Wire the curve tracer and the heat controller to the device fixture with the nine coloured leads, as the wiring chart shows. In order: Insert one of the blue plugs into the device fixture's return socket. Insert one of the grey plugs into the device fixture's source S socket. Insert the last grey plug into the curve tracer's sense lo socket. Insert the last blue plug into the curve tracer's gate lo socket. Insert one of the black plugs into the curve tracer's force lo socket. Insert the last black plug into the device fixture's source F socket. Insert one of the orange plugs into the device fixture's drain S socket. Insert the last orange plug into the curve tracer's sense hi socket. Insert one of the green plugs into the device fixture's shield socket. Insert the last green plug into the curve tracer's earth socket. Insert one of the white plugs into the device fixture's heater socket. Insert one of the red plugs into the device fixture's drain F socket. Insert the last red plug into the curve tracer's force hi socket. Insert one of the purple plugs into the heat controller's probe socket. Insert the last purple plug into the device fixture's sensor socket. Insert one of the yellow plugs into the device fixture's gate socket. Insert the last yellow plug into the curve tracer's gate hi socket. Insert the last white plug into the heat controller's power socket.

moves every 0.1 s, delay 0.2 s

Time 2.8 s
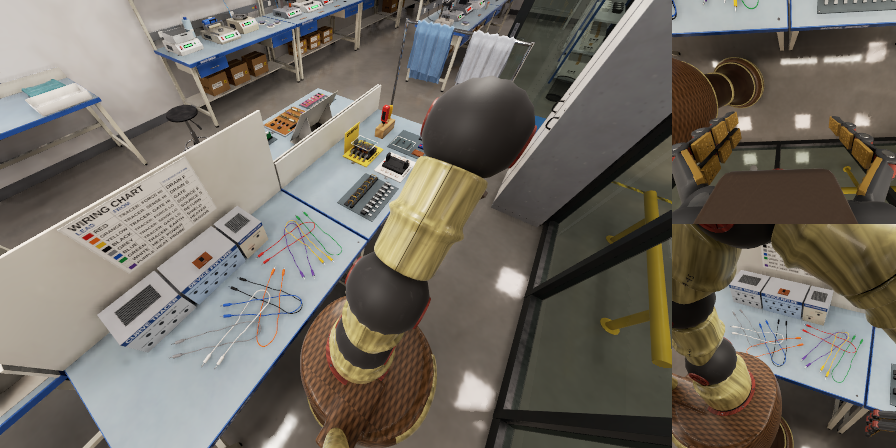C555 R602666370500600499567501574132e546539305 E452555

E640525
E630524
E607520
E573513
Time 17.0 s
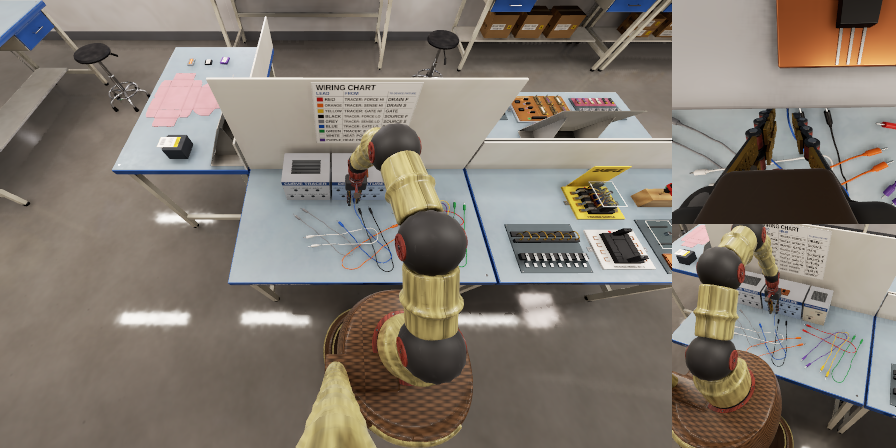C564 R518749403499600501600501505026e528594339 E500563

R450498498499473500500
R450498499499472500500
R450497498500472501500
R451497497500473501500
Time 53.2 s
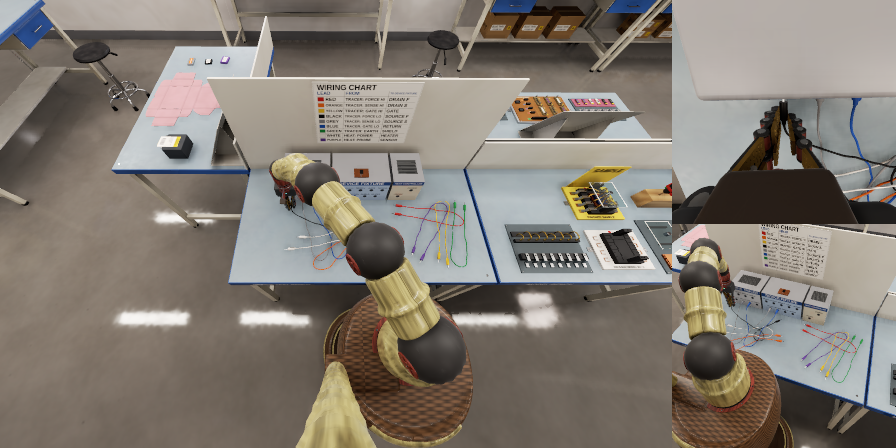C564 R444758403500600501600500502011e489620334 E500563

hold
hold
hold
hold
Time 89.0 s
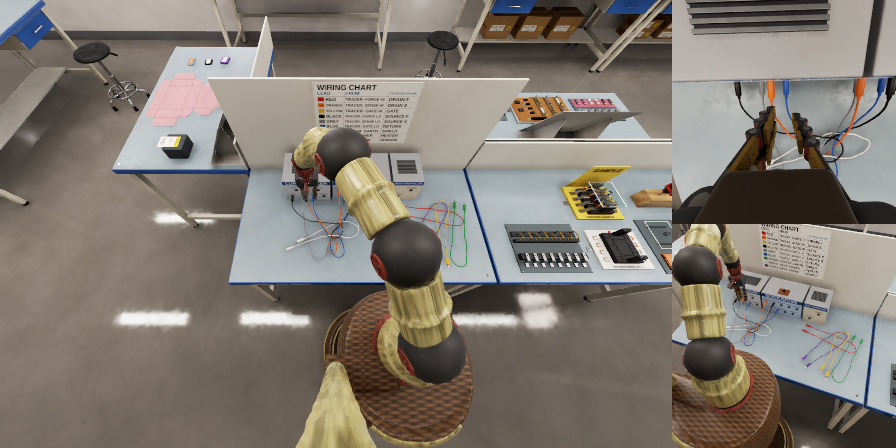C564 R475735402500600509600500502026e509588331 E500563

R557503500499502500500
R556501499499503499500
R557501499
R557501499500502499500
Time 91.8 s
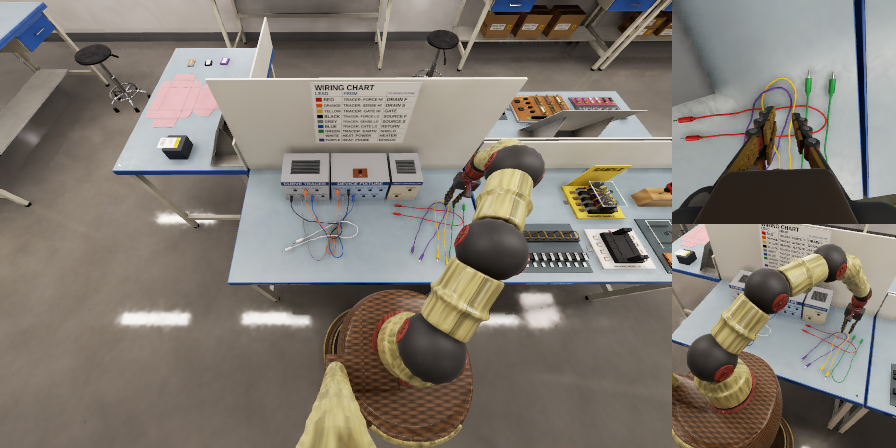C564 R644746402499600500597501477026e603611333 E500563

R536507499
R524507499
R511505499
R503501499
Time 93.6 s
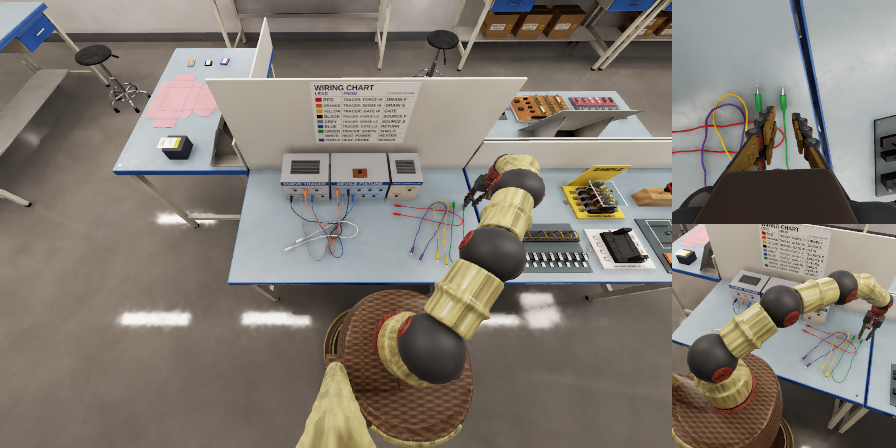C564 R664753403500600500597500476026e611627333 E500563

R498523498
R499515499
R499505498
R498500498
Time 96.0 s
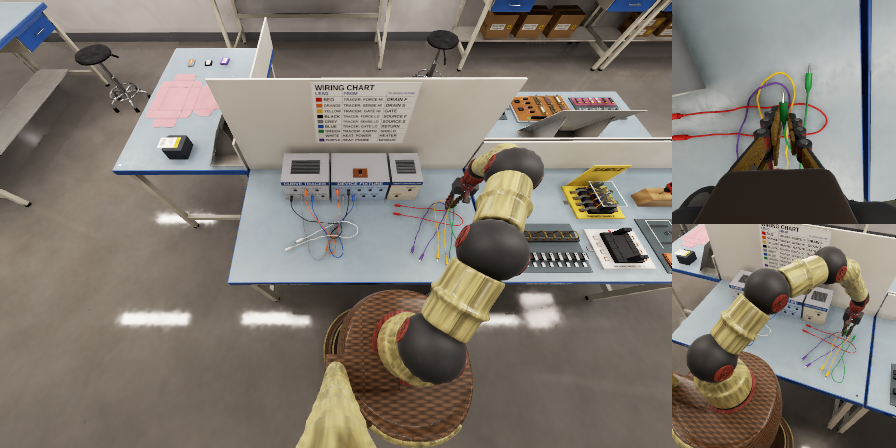C564 R632750399501600500598499482011e596605334 E500563

R445488495500497501500
R445489496500497500500
R445490496500497501500
R445490496500497501500
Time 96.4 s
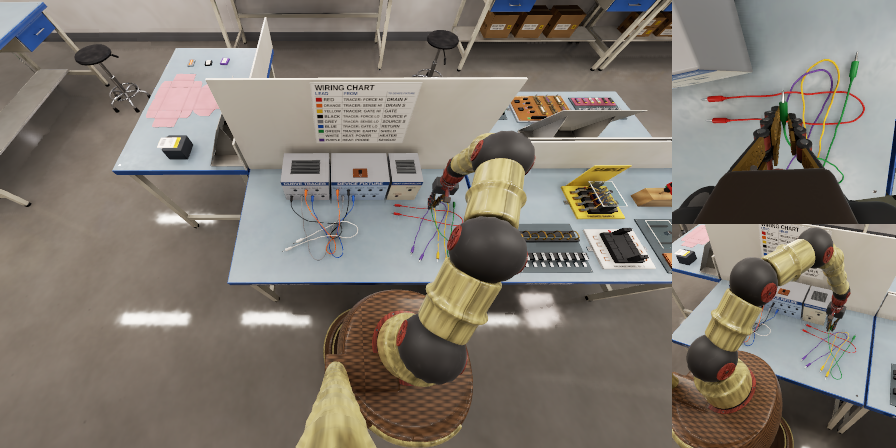C564 R609745397501600501599499486011e583595335 E500563

R446489496500497501500
R445489495499497501500
R445489495500497501500
R445490496500497500500
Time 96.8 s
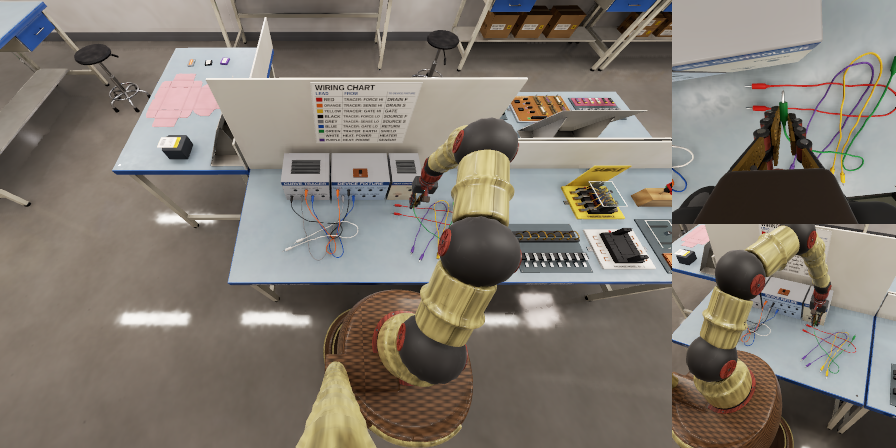C564 R586741396500600501600500491011e570588334 E500563

R446491495500497500500
R446492494500497501500
R446494493500497501500
R446496492500497501500
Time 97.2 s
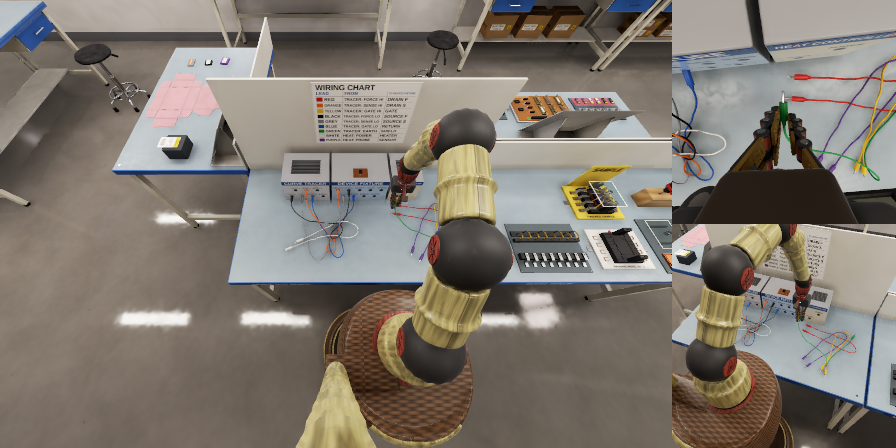C564 R563738394501600501600499495011e556582333 E500563

R447502492500497501500
R451511494500497501500
R467528500
R484541508500499501500
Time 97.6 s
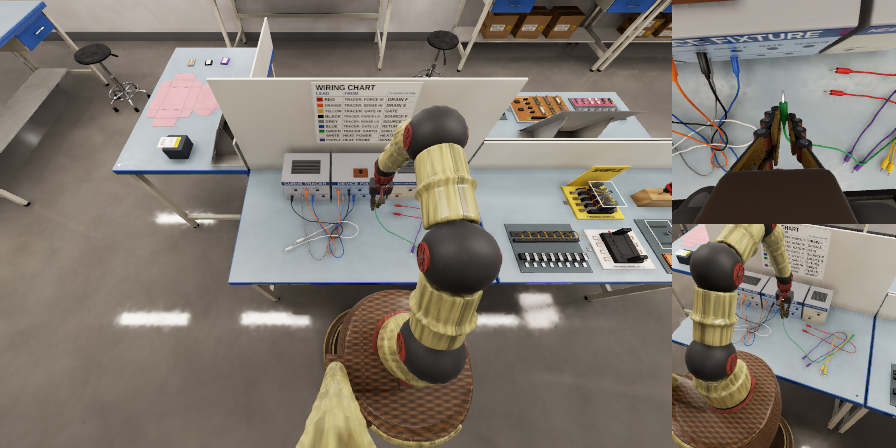C564 R540740392501600501600499499011e543582334 E500563

R496540518
R501530525
R503516523
R502506516
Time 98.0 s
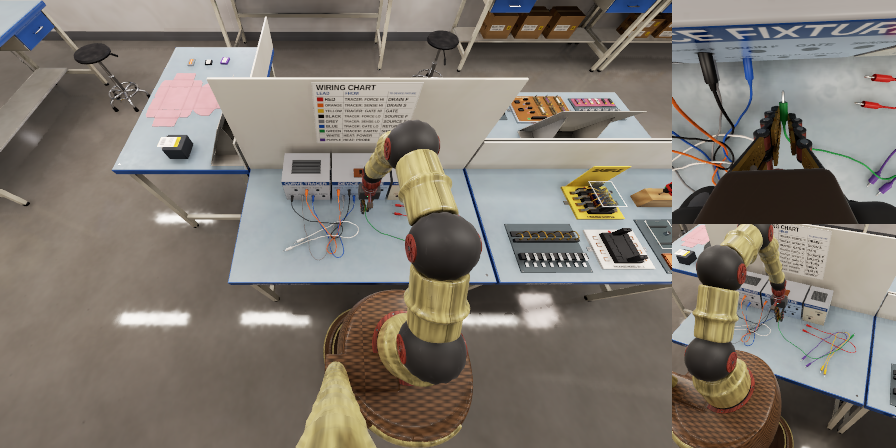C564 R536756398500600500600500500011e540598341 E500563

R501499508
hold
hold
hold
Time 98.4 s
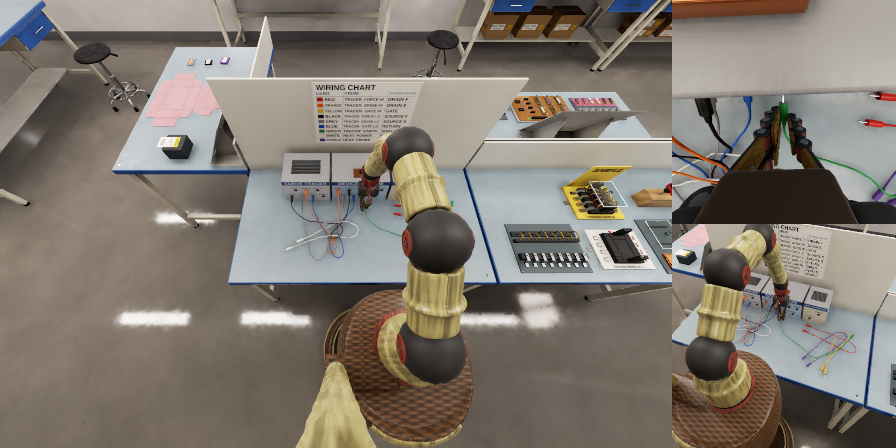C564 R536758403500600501600500500011e540601343 E500563

R502499500
hold
R502498500
R503498500
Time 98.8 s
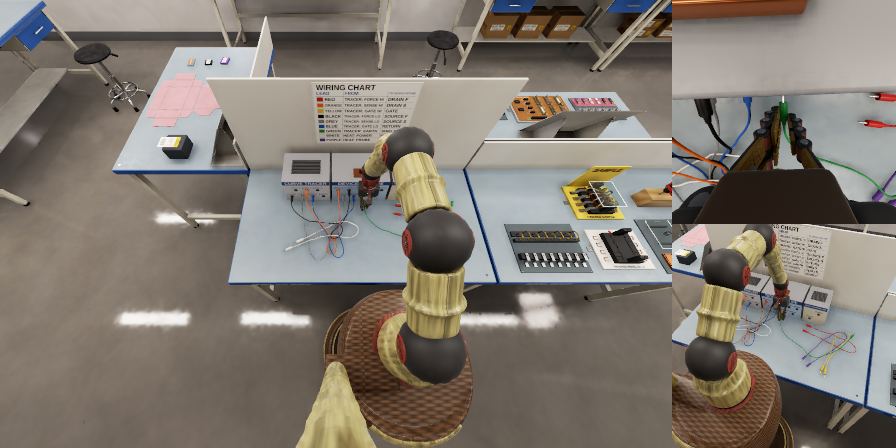C564 R536758403500600501600500500011e540602343 E500563

hold
hold
hold
R500498503500499500500
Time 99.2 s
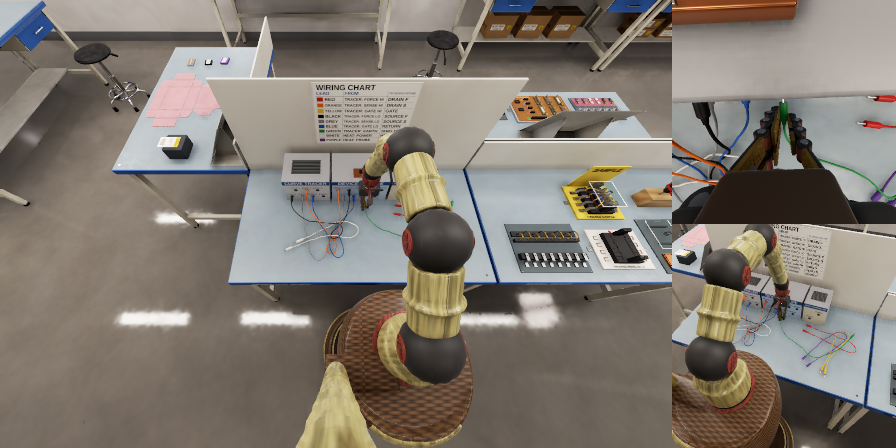C564 R536758403500600501600500500011e540602343 E500563

R500497507
R501497509
R501498507
R501499506
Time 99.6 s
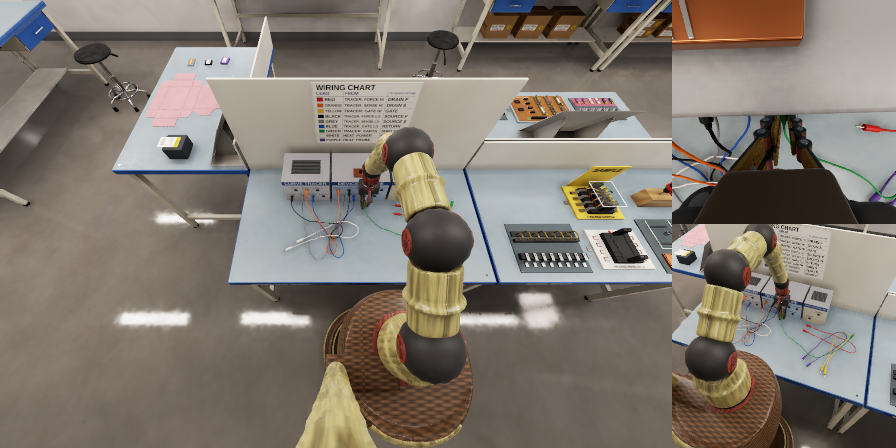C564 R536758406500600501600500501011e540603344 E500563

R501498505
R501498505
hold
hold
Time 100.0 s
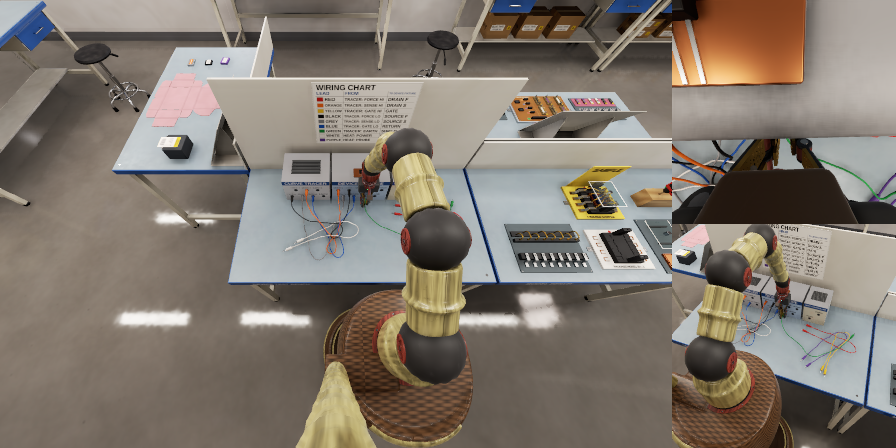C564 R536758408500600501600500501011e541604345 E500563

hold
R501498502
R501497507
R501496512
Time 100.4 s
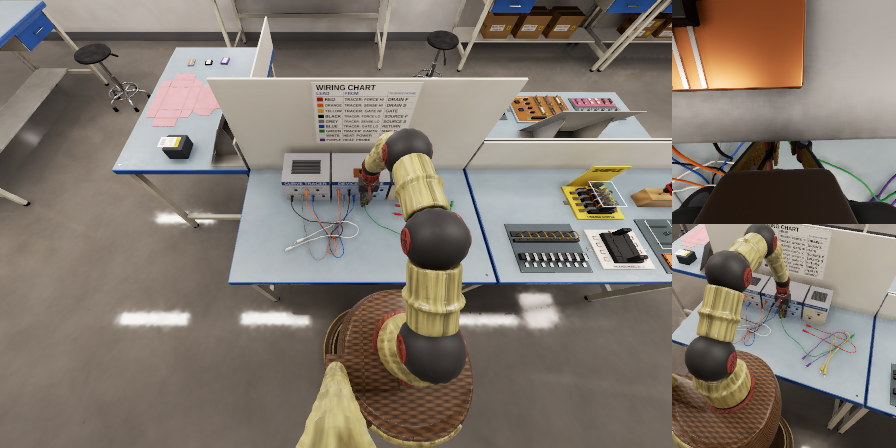C564 R536758409500600501600500501011e540604345 E500563

R501495515
R501494515
R501496510
R502498500
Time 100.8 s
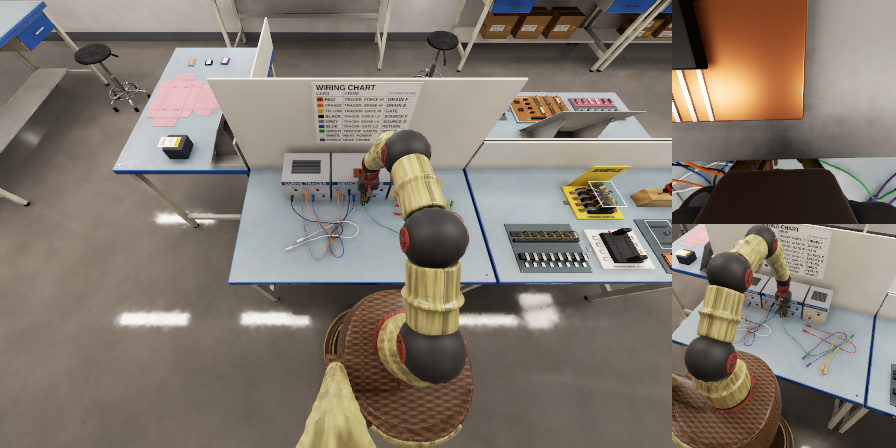C564 R536758412500600499600500501011e541607347 E500563

R501499499
hold
hold
R502498500500500500515
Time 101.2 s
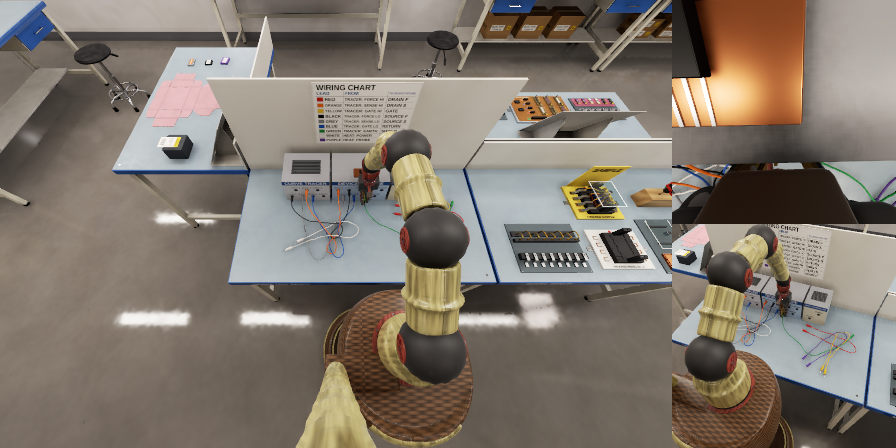C564 R536758411500600500600500501011e541606346 E500563

hold
hold
R501498499
hold
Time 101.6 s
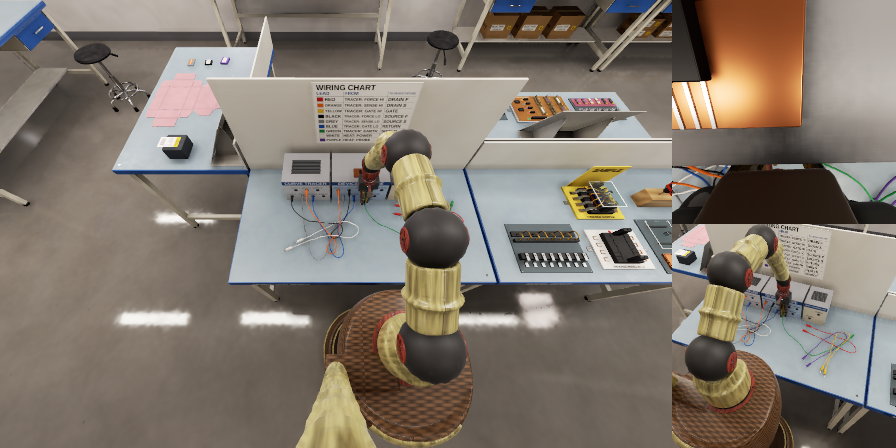C564 R537758411500600500600500502018e541606346 E500563

hold
R501492497
R501480496
R501467490
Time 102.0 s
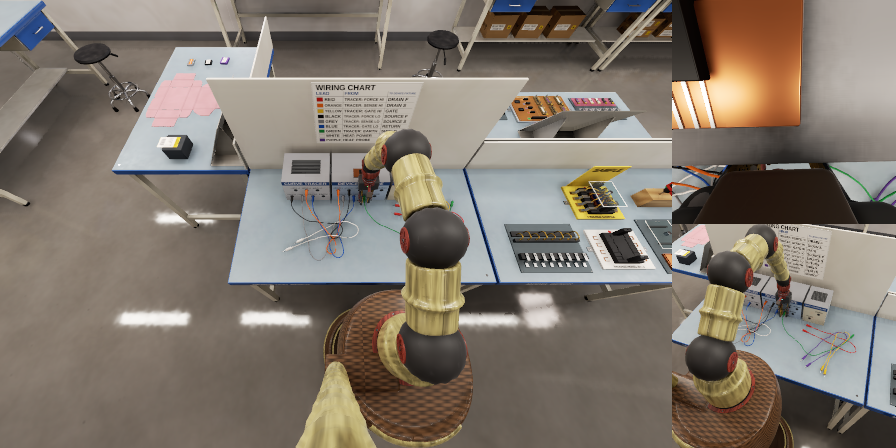C564 R536757411500600500600500501026e540605345 E500563

R501458480
R510461476
R527474480500501500500
R544490487499502501500
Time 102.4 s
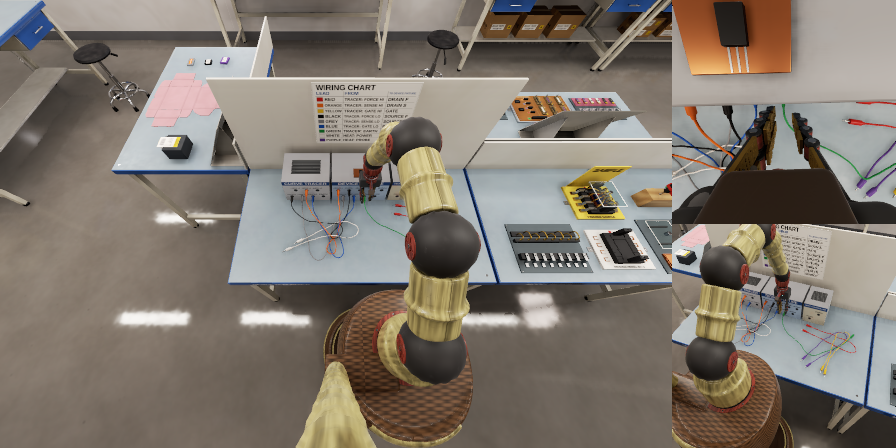C564 R538742404500600501600500501026e542589338 E500563

R554499497499503501500
R557502502499504500500
R557503502499504499500
R556502501500504499500
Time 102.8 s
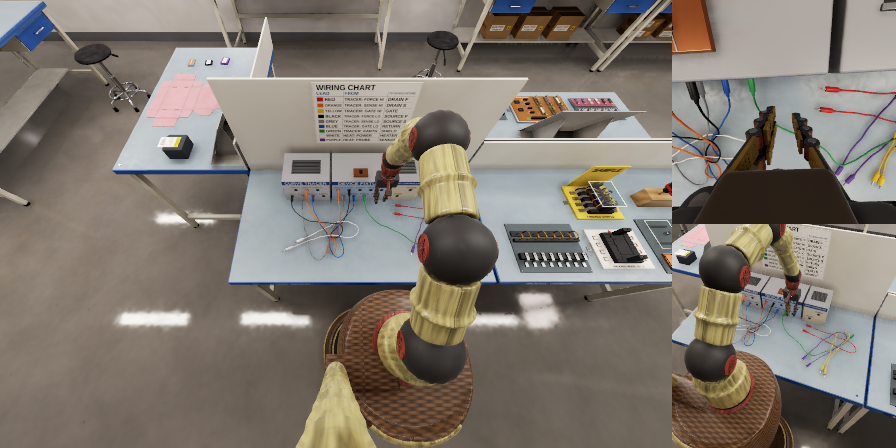C564 R558740402499600501600501497026e554588338 E500563

R555502500500504499500
R556502501500504499500
R556502501500504499500
R556503502500504500500
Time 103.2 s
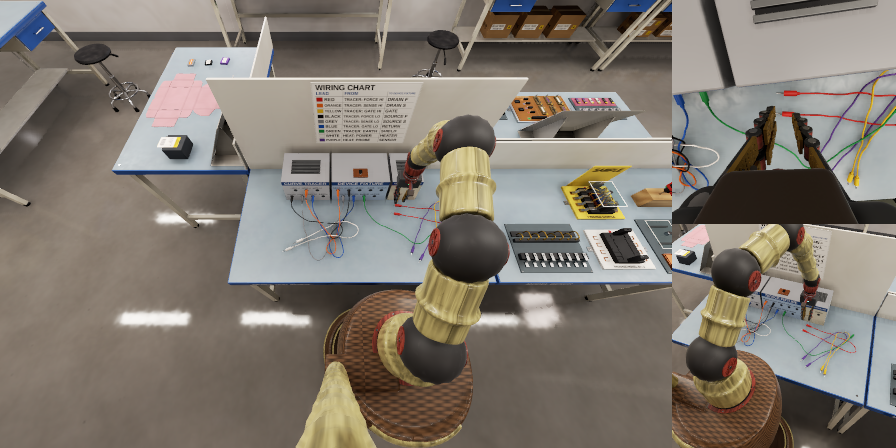C564 R582742403500600500600500491026e568591338 E500563

R555502502500504499500
R555503501501504499500
R554502502501503499500
R554502502500504499500
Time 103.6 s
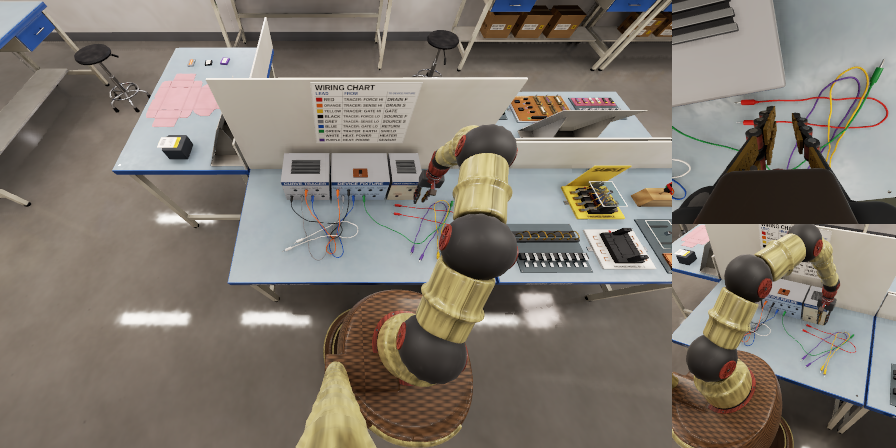C564 R606744404499600500599501485026e581597337 E500563

R554502502500504499500
R554502502500504499500
R554503502501504499500
R551504501501503499500
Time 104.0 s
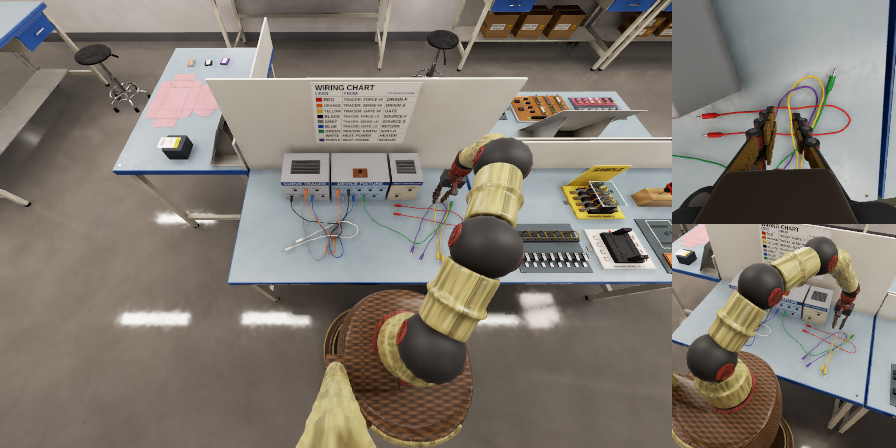C564 R630746406499600500598501480026e594606336 E500563

R546506500
R535507501500501499500
R522507500
R511505500
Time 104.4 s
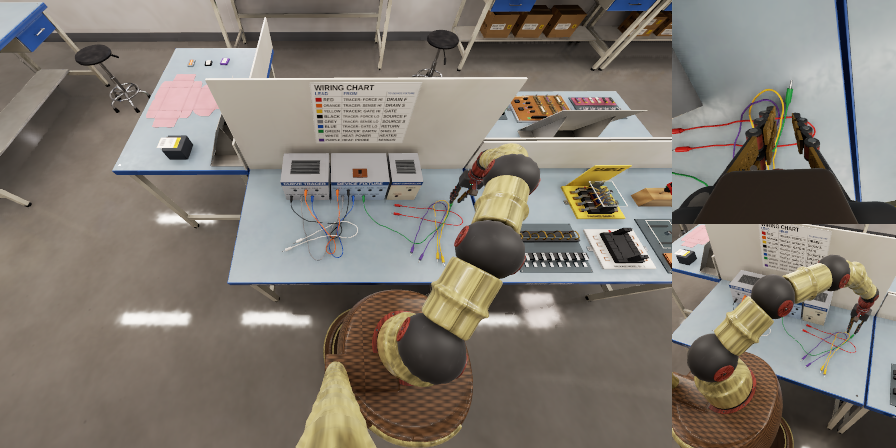C564 R649749406499600500597501477026e603617335 E500563

hold
hold
hold
hold
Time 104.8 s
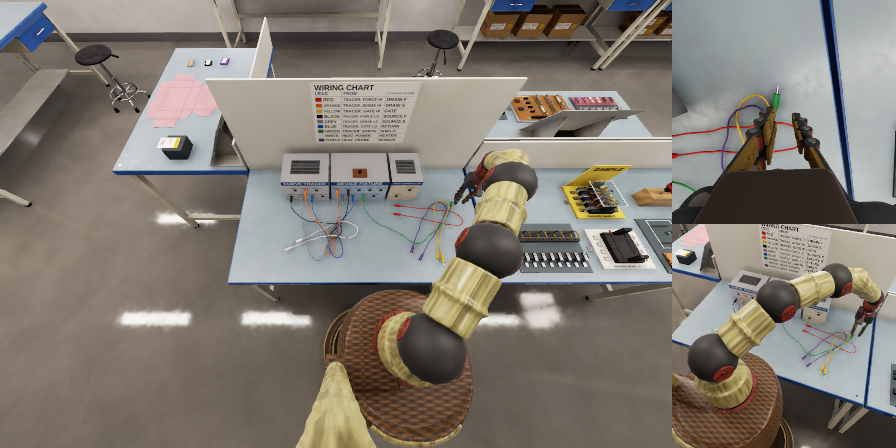C564 R653751407500600500597500476026e605620335 E500563

hold
hold
R497497498
R496497498
hold
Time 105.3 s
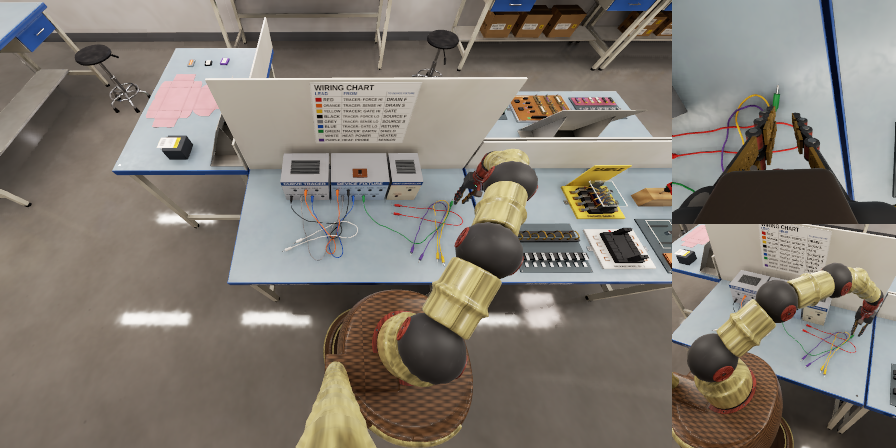C564 R652751406500600500597500476026e605620335 E500563

hold
hold
R495507500500504500495
R491517502500509500500
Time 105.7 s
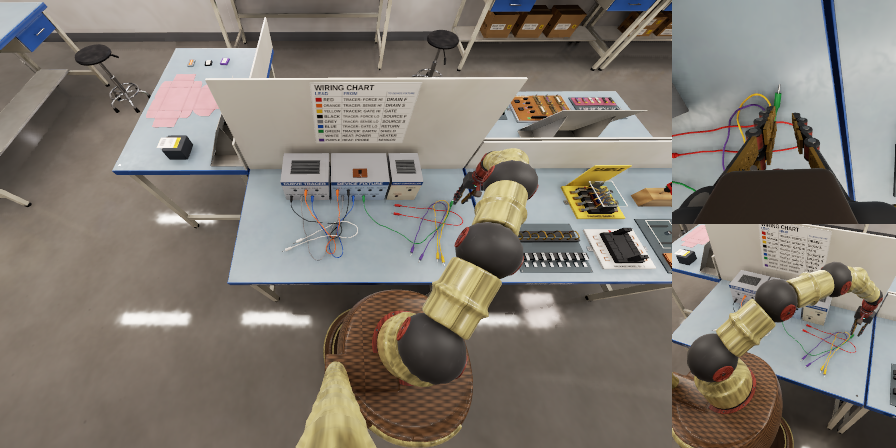C564 R652751407500600500597500476026e605620335 E500563

R490526503500511500500
R492527504501512499500
R495523501501508499500
R497515499
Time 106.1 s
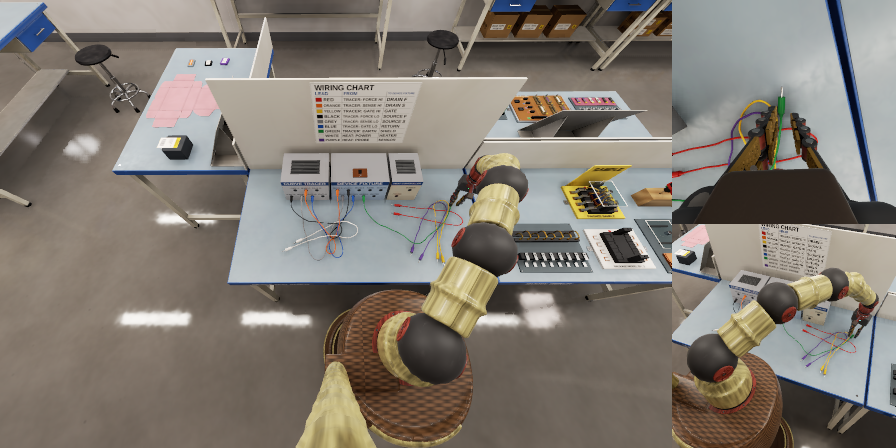C564 R649761408500600499592500462021e604629337 E500563

R499506499
R499504498500500500479
hold
hold
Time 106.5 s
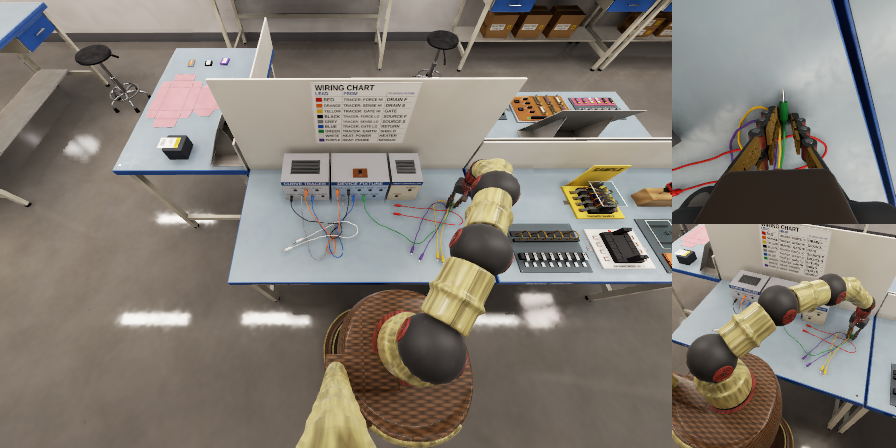C564 R649765409500600500591500459021e604632338 E500563

hold
hold
hold
R499503497
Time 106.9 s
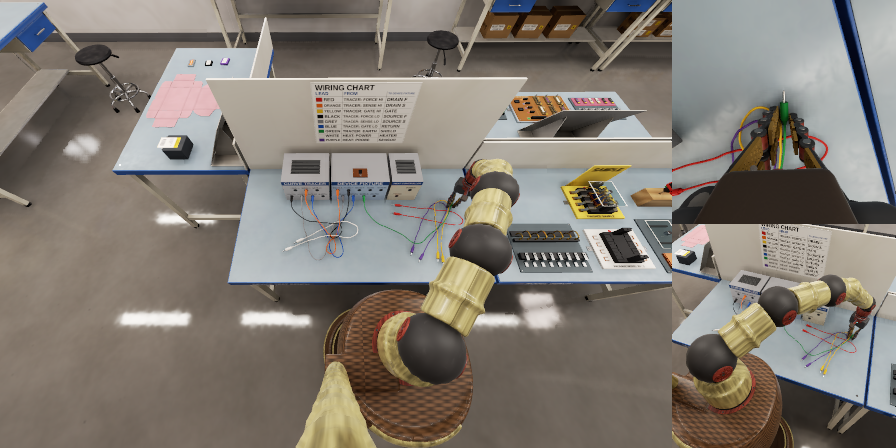C564 R649765409499600500591501459013e604633338 E500563

hold
hold
hold
hold
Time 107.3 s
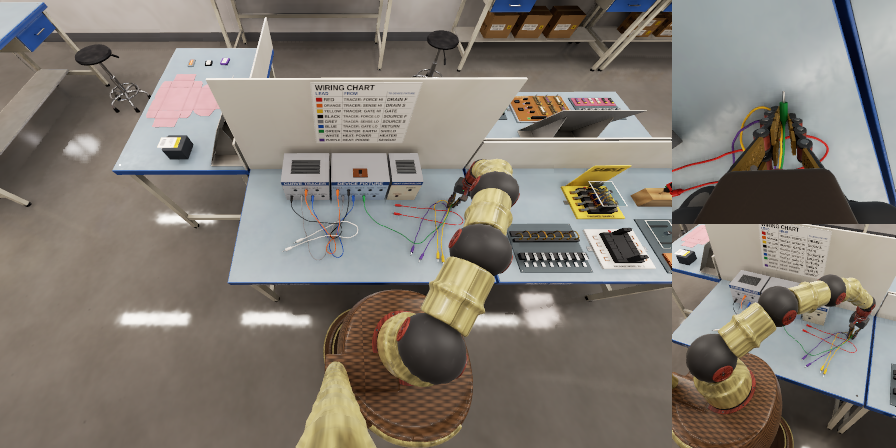C564 R649765409499600500591500459012e604633338 E500563

hold
R497491495
R492480492
R477469492500499500500
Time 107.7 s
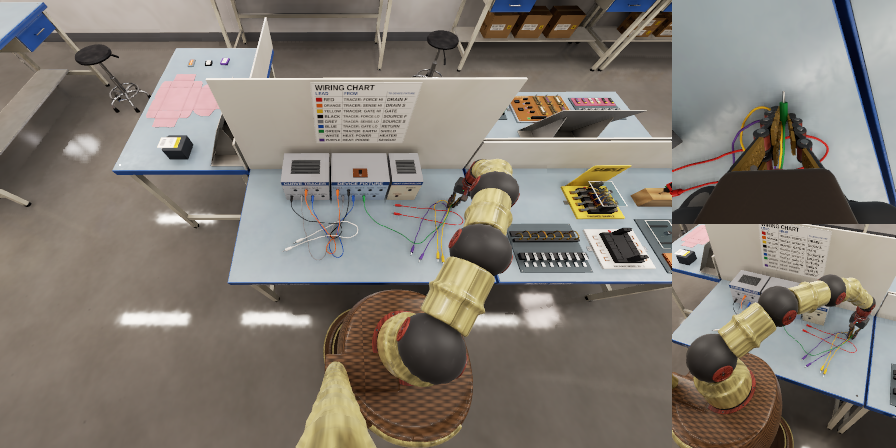C564 R648764408500600500591500459011e604631337 E500563

R462466491500498500500
R451472492500498500500
R446480493499497501500
R446486494499496501500
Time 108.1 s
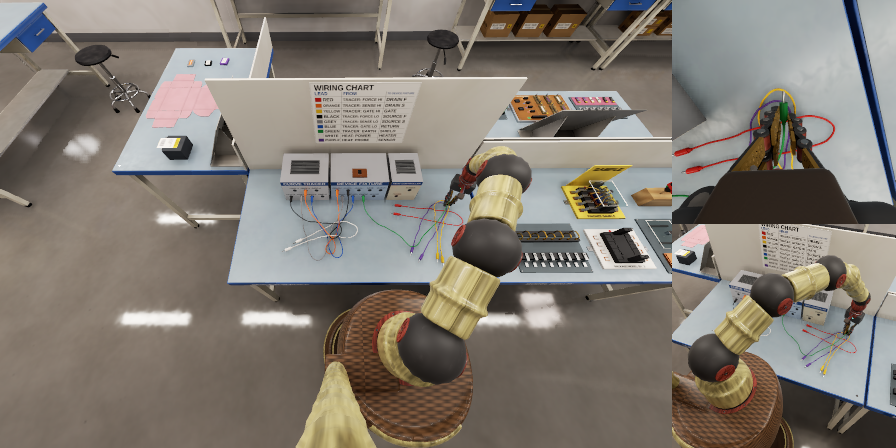C564 R634752406501600501592500461011e596611337 E500563

R447487495499496501500
R446488495499496501500
R445487495499495501500
R445487494500495501500
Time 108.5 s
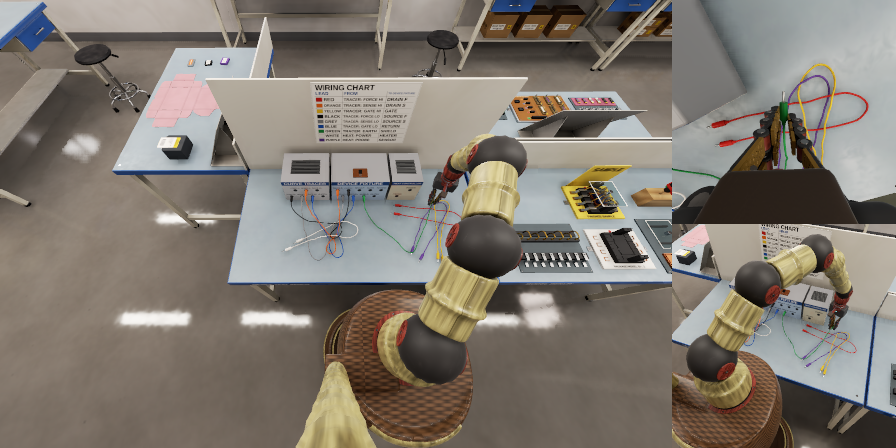C564 R612747403501600500594500467011e584600337 E500563

R445487494500496501500
R445487495499496500500
R445488495499495500500
R445489495500495501500
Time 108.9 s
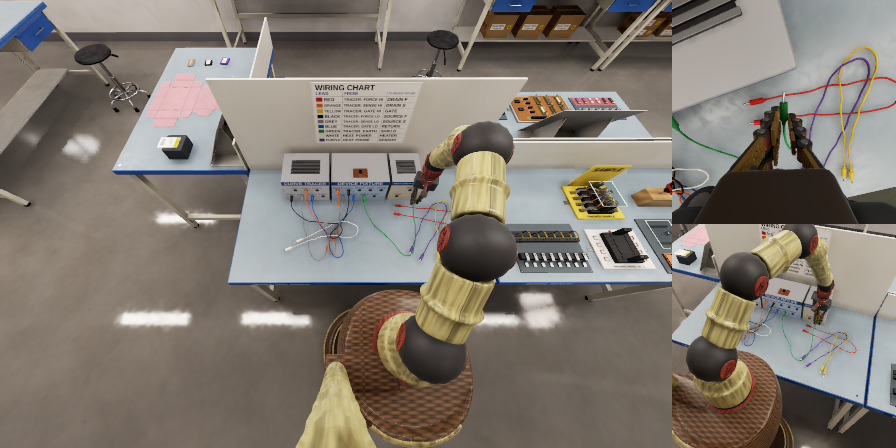C564 R589742402501600500596499473011e571591337 E500563

R445490494500495501500
R446491494500496501500
R446493494500496501500
R445495493499495501500
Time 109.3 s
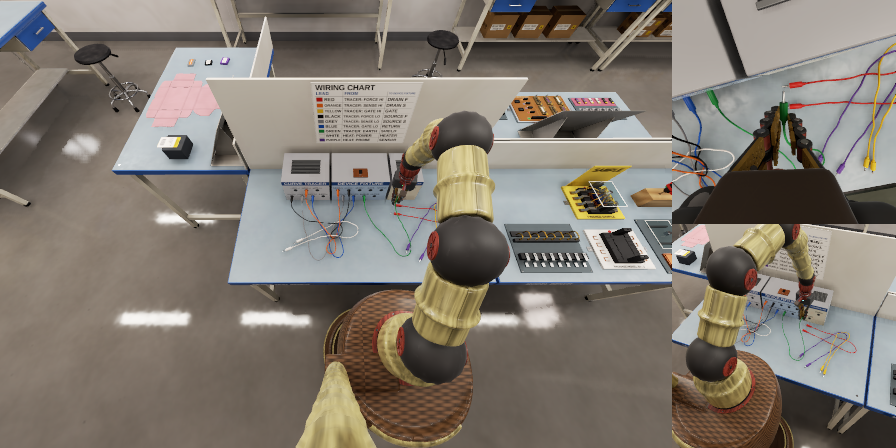C564 R565739399501600500598499480011e557585336 E500563

R445496493500495501500
R446497493500496501500
R446498493500496501500
R446498494500495501500
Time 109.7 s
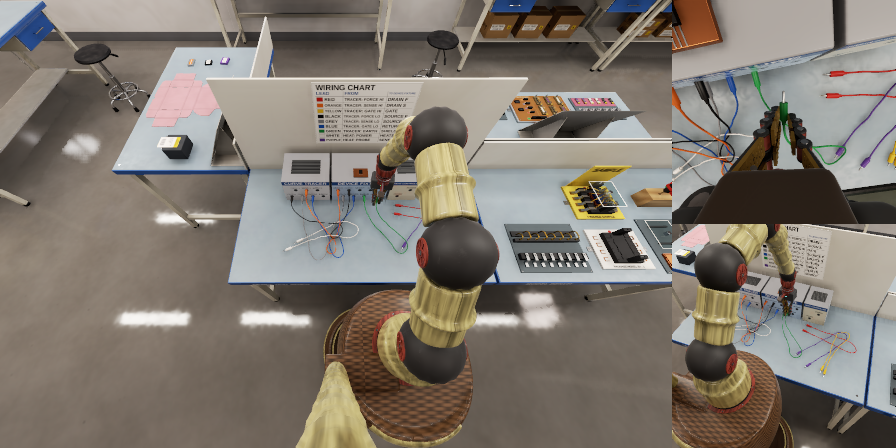C564 R542737397501600500599499487011e544583335 E500563

R446498493500495501500
R447498493500496501500
R447498493500496501500
R447499493500495501500
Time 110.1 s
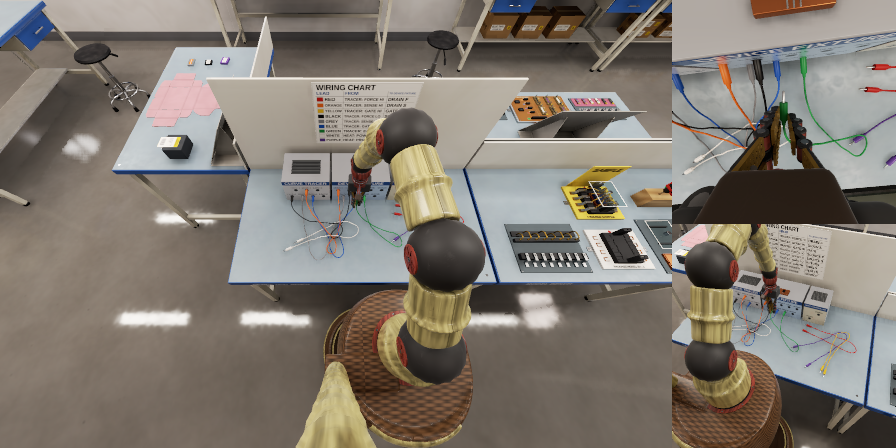C564 R518737394501600500600499493011e530583333 E500563

R447500493500495501500
R447504493500496501500
R450510496500497501500
R464524501500498501500
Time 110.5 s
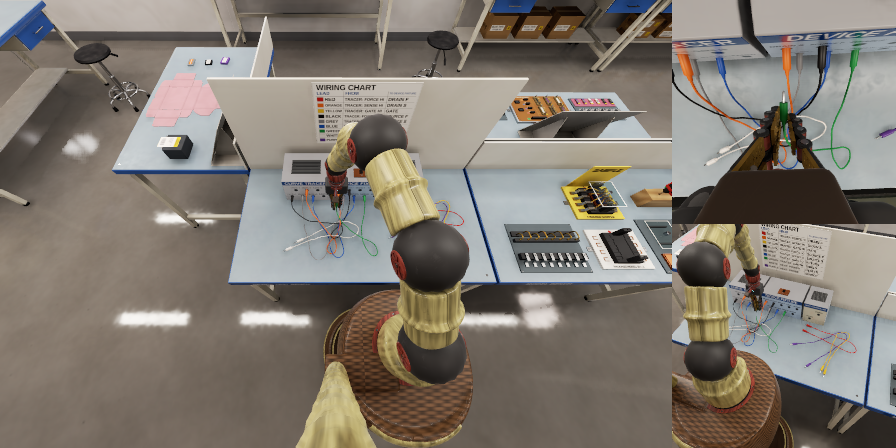C564 R495738392501600500600499500011e516586331 E500563

R479536508500498501500
R493538517
R500530525
R502516524
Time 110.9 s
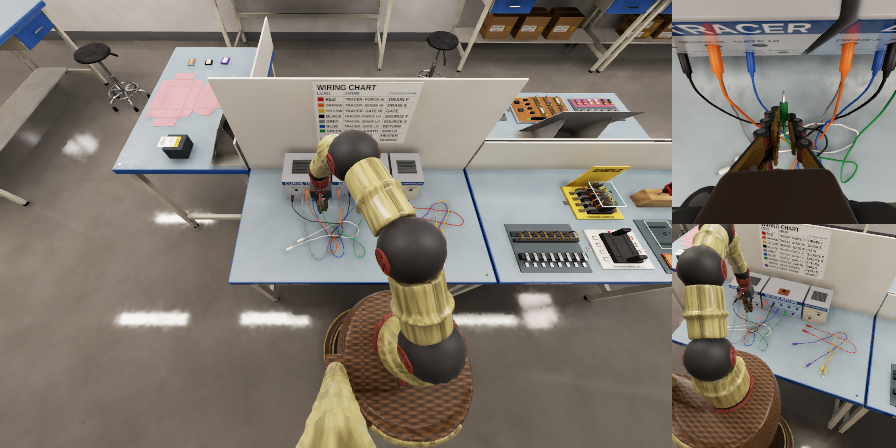C564 R484752396501600499600499503011e509600336 E500563

R502506516
R502499508
R502498502
hold
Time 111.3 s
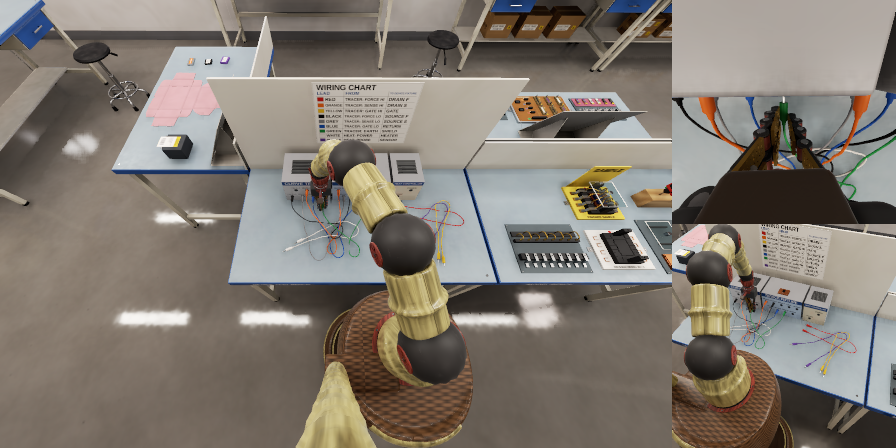C564 R484757403500600499600500503011e510608339 E500563

hold
hold
hold
R502498499
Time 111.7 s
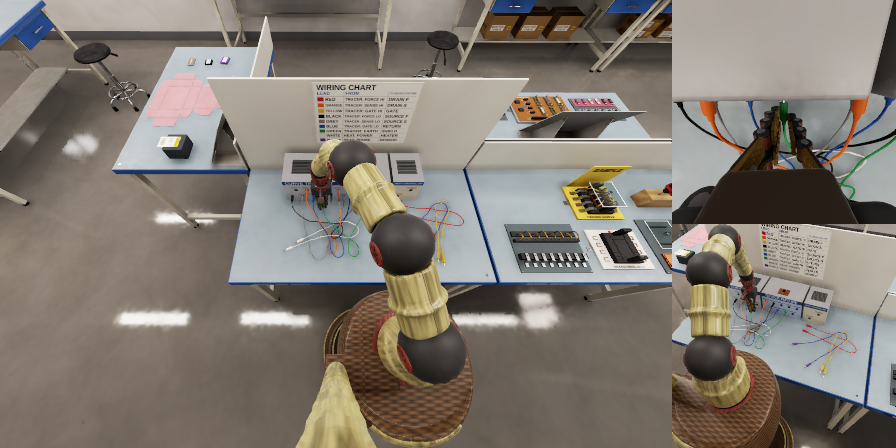C564 R484757403500600500600500503011e510608339 E500563

R503498499
hold
hold
hold
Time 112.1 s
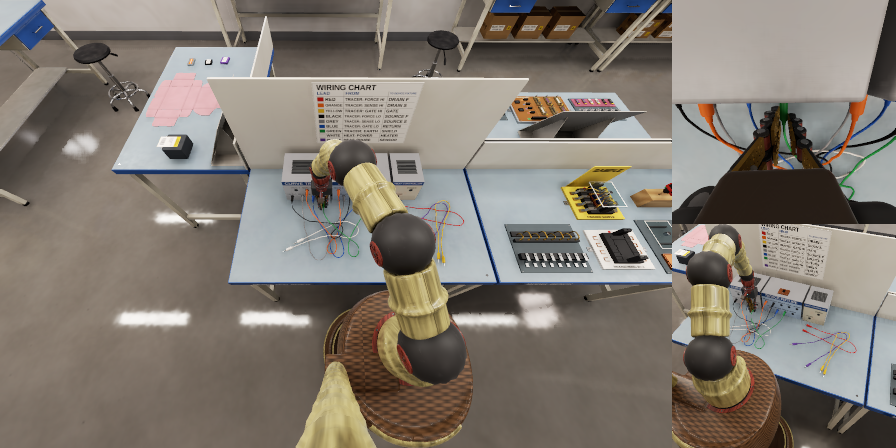C564 R484757403500600500600500503011e510608340 E500563

R501497503501500500500
R502496507
R502496508
R501498507
R500498507
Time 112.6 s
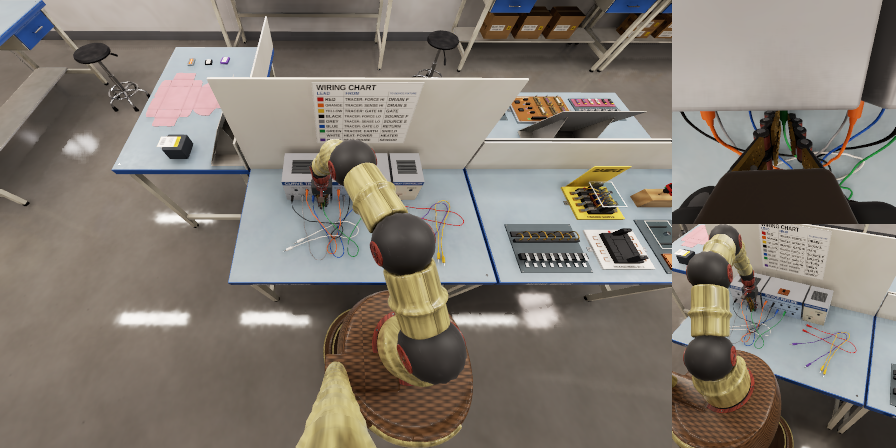C564 R485757406500600500600500503011e510609340 E500563

R501497505
R501498503
hold
hold
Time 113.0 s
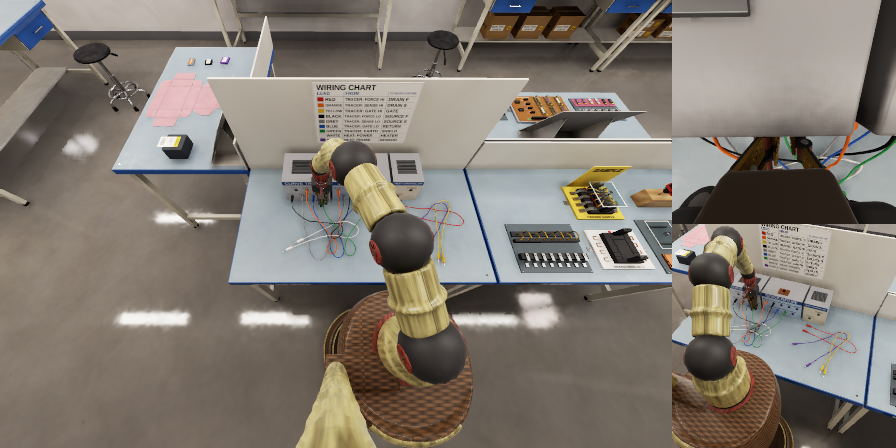C564 R485757408500600500600500503011e511610341 E500563

R501497506
R501496511
R501494515
R501493514
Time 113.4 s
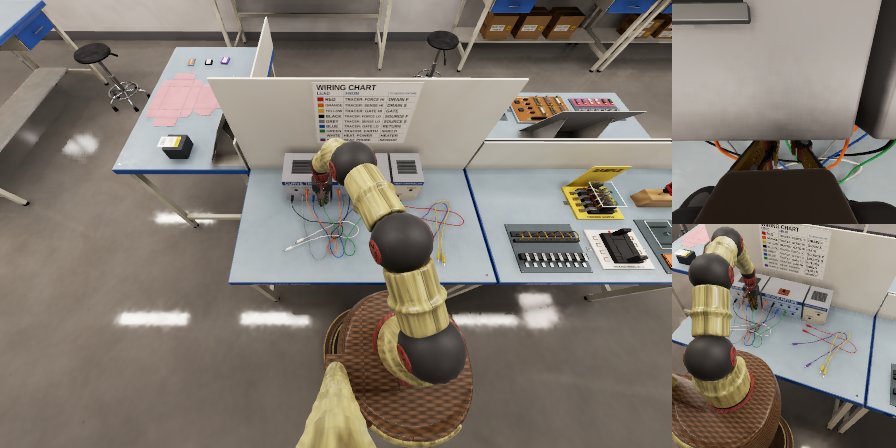C564 R485757410500600500600500503011e511612342 E500563

R501496508
R501498499
R501499498503500501500
R501498498
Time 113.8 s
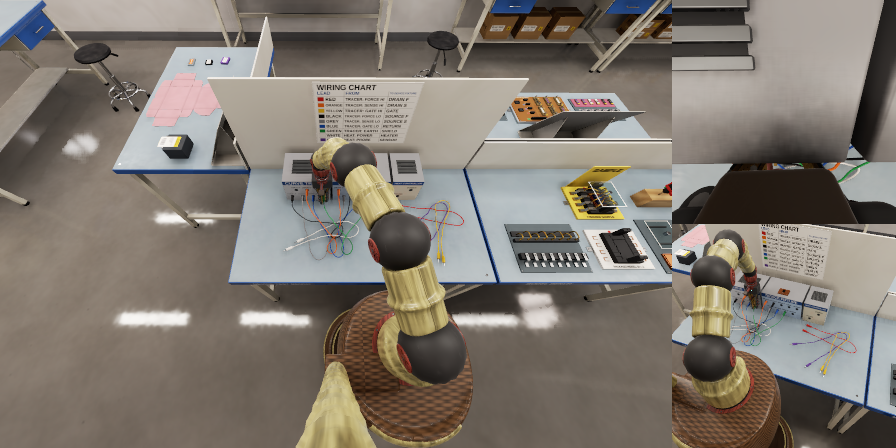C564 R485757412500600499600500503011e511612343 E500563

hold
hold
R501498498500500500515
hold
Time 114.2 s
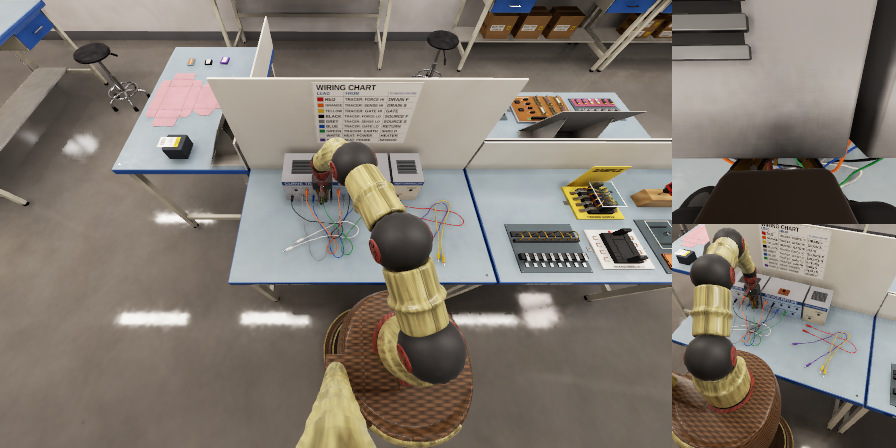C564 R485757411500600501600500503011e511611342 E500563

hold
hold
hold
hold
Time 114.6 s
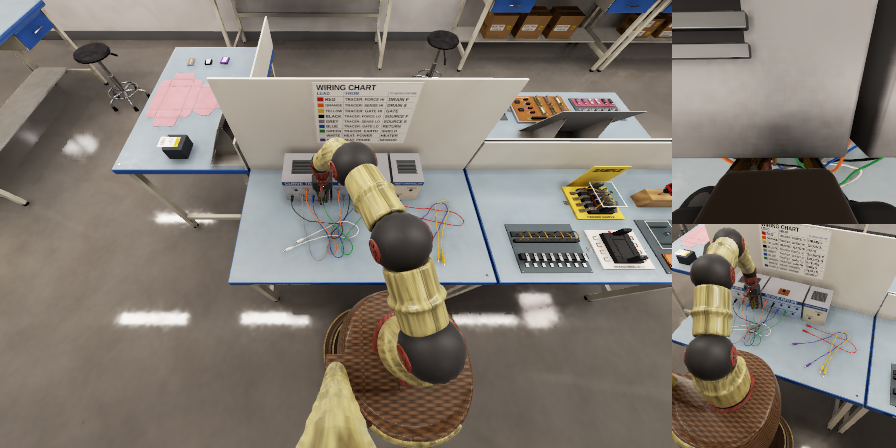C564 R485757411500600501600500503020e511611342 E500563

hold
hold
R501492498
R501482496
R501470491
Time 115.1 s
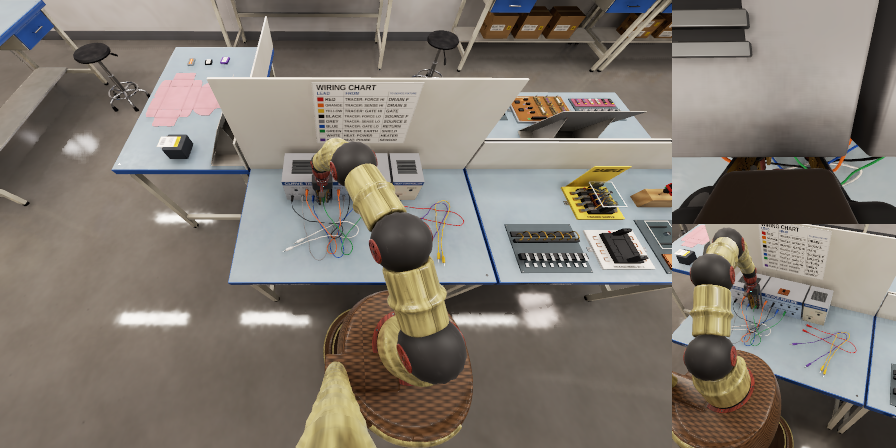C564 R485757411500600501600500503026e511611341 E500563

R501461482
R497462472500496500500
R491473464500488499500
R485486461499479499500
